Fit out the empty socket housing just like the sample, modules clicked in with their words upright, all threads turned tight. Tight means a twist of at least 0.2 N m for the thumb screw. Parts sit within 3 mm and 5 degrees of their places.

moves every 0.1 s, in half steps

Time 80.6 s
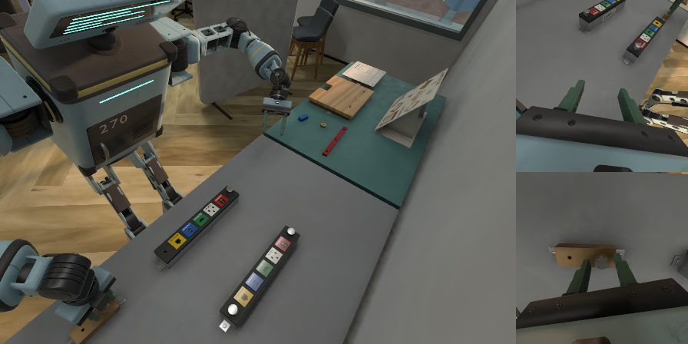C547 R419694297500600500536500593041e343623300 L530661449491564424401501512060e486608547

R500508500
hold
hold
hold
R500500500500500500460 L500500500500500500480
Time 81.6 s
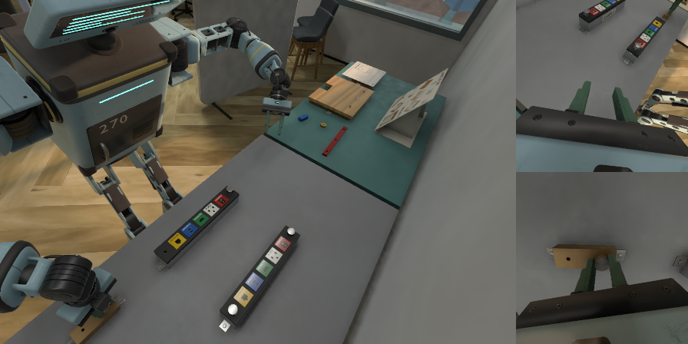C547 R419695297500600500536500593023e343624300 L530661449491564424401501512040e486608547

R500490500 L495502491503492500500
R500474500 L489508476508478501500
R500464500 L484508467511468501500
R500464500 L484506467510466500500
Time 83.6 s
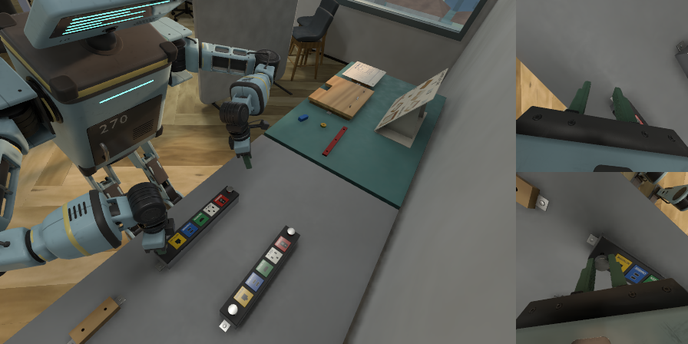C547 R450681335500600499482501598023e380627302 L508670415525597503511500401040e518613486

L455514444491426525500
L456514441490428523500
L457516442489434522500
L462518446487444516500
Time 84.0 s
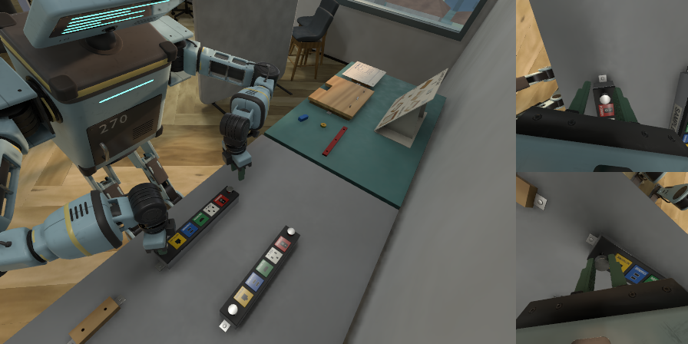C547 R450681335500600500482500598023e380627302 L498674402505600505560501420040e517619473

L471522457490460510500
L479524468494478505500
L488522479497490502500
L494512489
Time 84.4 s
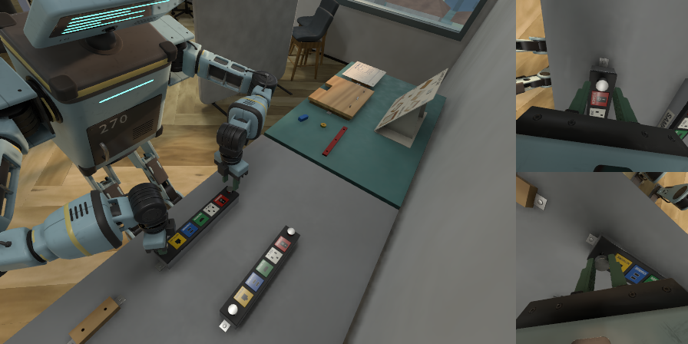C547 R450681335500600500482500598023e380627302 L493678394500600500575500434040e516624468

hold
hold
R500504500503500500500 L500510503
R500508500504500499500 L501522502
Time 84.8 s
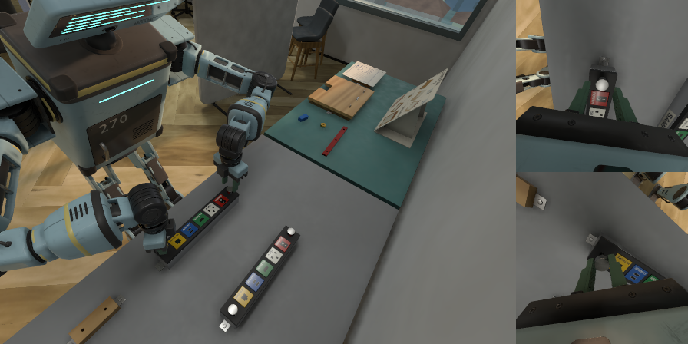C547 R450681335500600500482500598023e380628302 L493680394500600500575500434040e516625468

R500510500504500499500 L501526502
R500508500 L500522500
R500508500 L500518500
R500510500 L500514500
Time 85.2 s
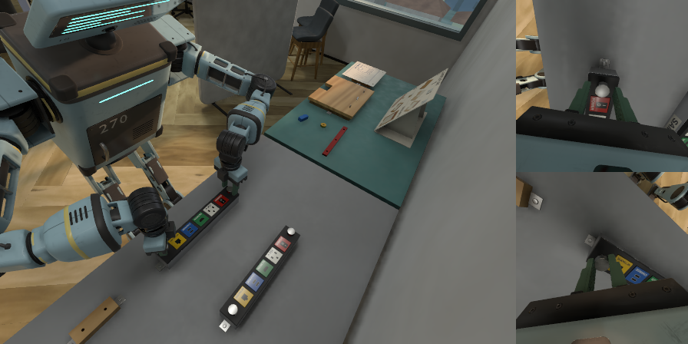C547 R450683335500600502482498598023e379629302 L493684394500600500575500434040e515627468

R500512500
R500514500 L500502500
R500514500
R500512500
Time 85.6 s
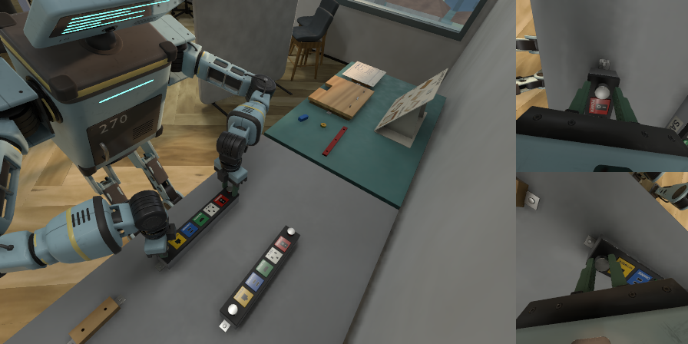C547 R450686335500600502482498598023e379630302 L493686394500600500575500434040e515628468

R500508500
hold
hold
L502500499500500500460
hold
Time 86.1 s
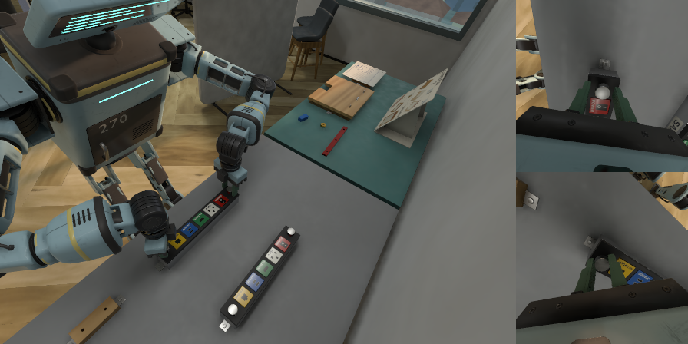C547 R450686335500600502482498598023e379630302 L493686394500600500575500434033e515628468

hold
hold
R500506500500526500500 L500500500500526500500
R500506500500572500500 L500500500500574500500
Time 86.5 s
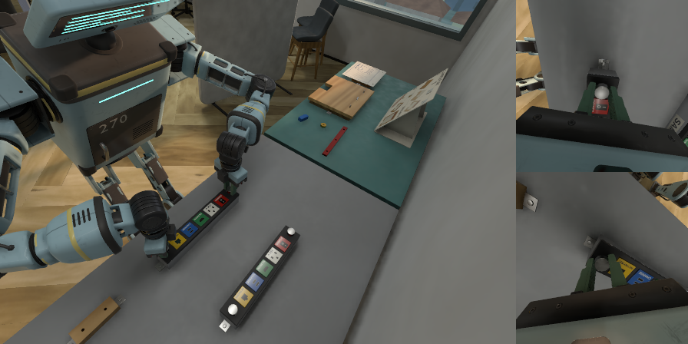C547 R450686335500600502490498599023e379630302 L493686394500600500570500429024e515628468

R500506500500606500500 L500500500500606500500
R500506500501616502500 L500500500500614500500
R500506500501618502500 L500500500502618499500
R500506500501620502500 L500500500502618499500
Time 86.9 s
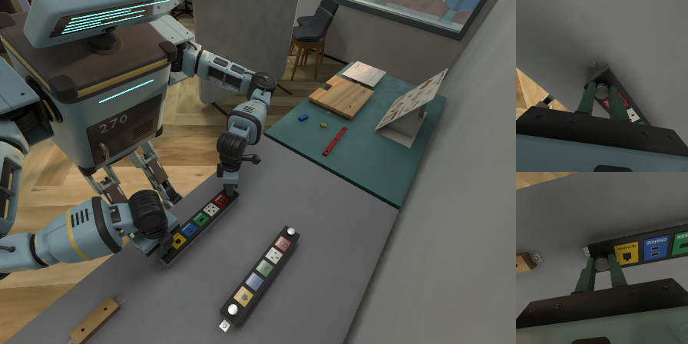C547 R450686335502600501566498575023e378633303 L493686394500600500494500400024e516625467

R499506498501620502500 L499500498500616500500
R499506498501618502500 L499500498500616500500e503480495
R499506498501618502500 L499500498502616499500
R499506498501618502500 L499500498502618499500
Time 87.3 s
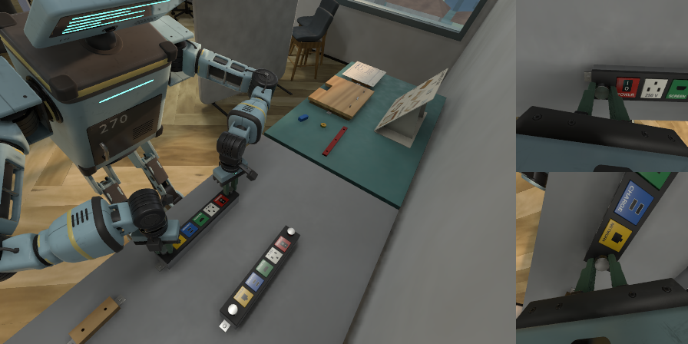C547 R450686335503600500600497508023e378637305 L493686394500600500427500432024e516622467

R499506498500618503500 L499500498500618500500
R499506498500620503500 L499500498500618500500
R499506498501620502500 L497500500500618500500
R499506498501620502500 L497500500500618500500e502482496
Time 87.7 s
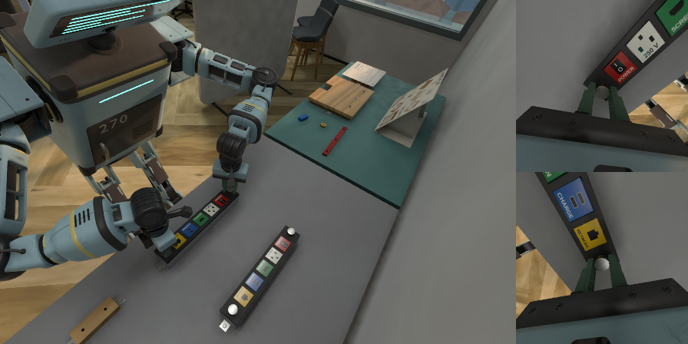C547 R450686335502600498561497421023e378642307 L493686394500600500403500524024e516620466

R499506498502620503500 L497500500500618497500
R499506498502618503500 L497500500499618498500
R499506498502618503500 L497500500500618500500
R499506498501618502500 L497500500500616500500
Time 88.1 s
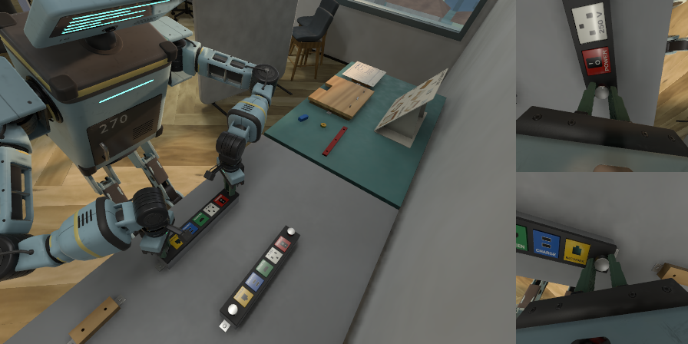C547 R450686335500600497489497401023e379647310 L493686394500600500448500585024e517617466

R499506498503620500500 L497500500500616500500
R499506498503620500500 L498500501500618500500e501486494
R499506498503618500500 L498500501500616500500
R499506498503620500500 L498500501500618500500
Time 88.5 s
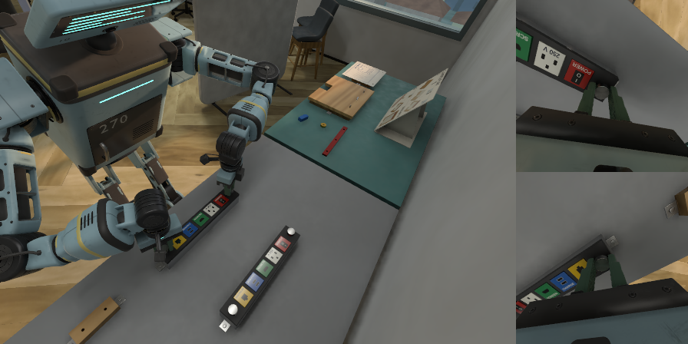C547 R450686335498600499410498455023e380653314 L493686394500600500542500591024e517614465

R499506498501618502500 L498500501500616500500
R499506498500618500500 L498500501502618499500
R499506498500620500500 L500500500502618499500e500488497
R498506497501618502500e498522517 L500500500500616500500
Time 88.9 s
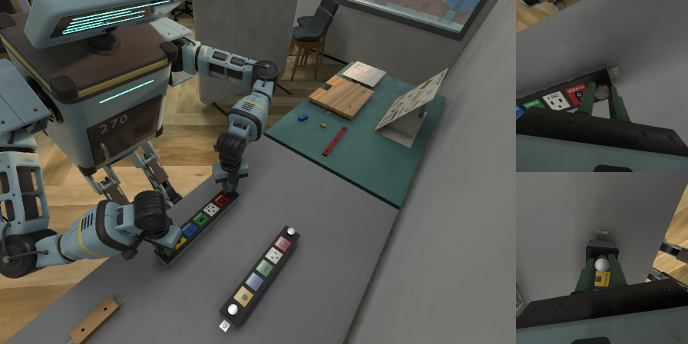C547 R450686335499600502409498541023e380659319 L493686394500600500597500525024e517613465

R498506497501592502500e497508505 L500500500500590500500
R498506497501546502500 L497500500502544499500
hold
hold
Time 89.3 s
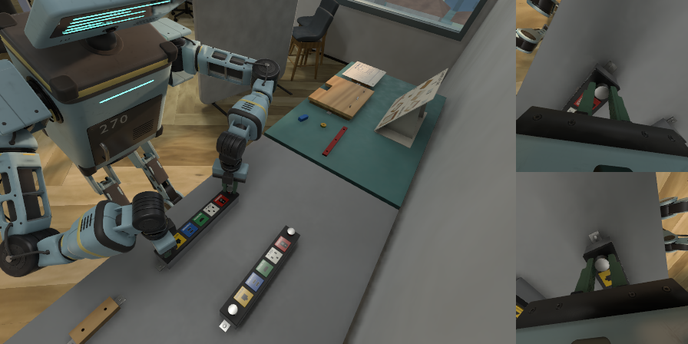C547 R450686335500600502433498574023e380661320 L493686394500600500599500484024e517612465

R499506496498500501510 L497500500500500500510
hold
L500500500
R500500500
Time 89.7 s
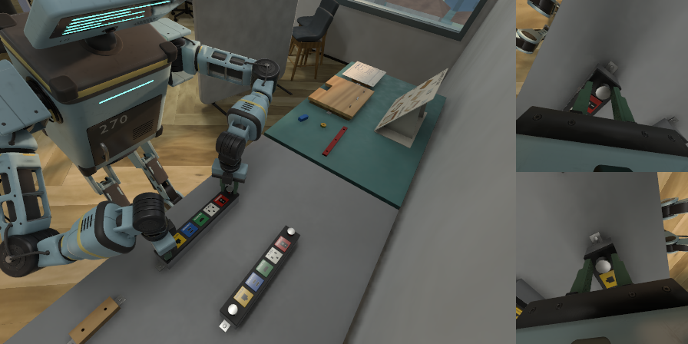C547 R450687334499600502433498574033e380661320 L493686394500600500599500483034e517612465

R501500502500494500500e499492493 L503500500500490500500
R501498502500452500500e495450458 L500502500500450500500
R501496502499408498500e492404429 L499502498500406500500
R500496500499390498500e495394433 L499500498500386500500
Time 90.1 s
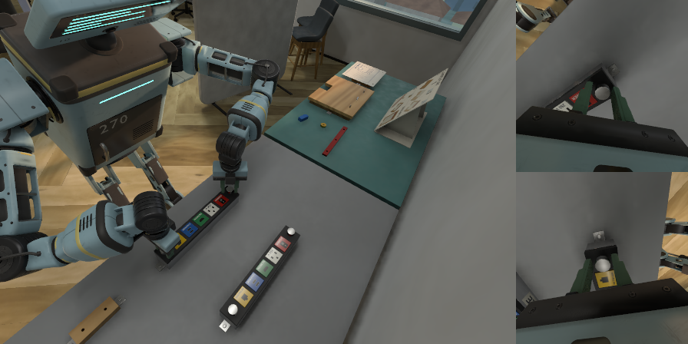C547 R450687335499600501412499547033e379650312 L493686394500600500598500520034e517613465

R497498500500386497500 L502500499500382500500
R498498501500386497500e497462480 L501502502500380500500
R500498500500386497500 L500502500500380500500
R500498500500384497500 L500500500500382500500e500504503
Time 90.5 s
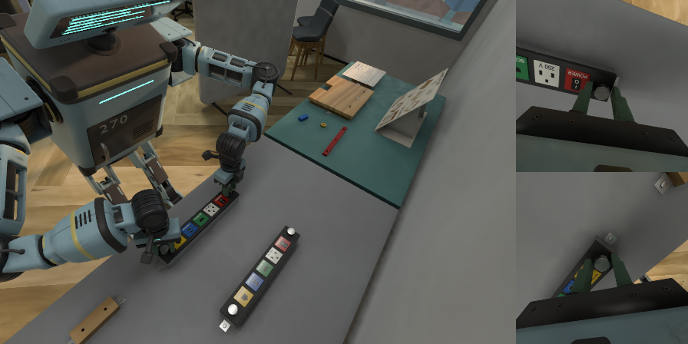C547 R450686335500600500407500464033e379639306 L493686394500600500546500589034e517615465

R500500500502384499500 L502500499499382498500
R500500500500386500500 L500500500499382498500
R500502500500386500500 L498502501498380501500
R501498502500386497500 L500500500498382501500e500508503
